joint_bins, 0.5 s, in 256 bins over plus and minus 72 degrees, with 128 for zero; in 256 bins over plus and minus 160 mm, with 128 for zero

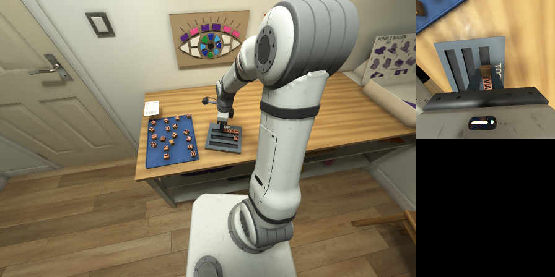R joints -13 19 119 0 42 -69, 491 97 60, 0 -1 -100, 99 -14 0, 23. Torso joints 397. Camera -3 153 620, 59 2 -80, 3 -100 0

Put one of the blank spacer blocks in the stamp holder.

128 132 130 128 122 127 88 128
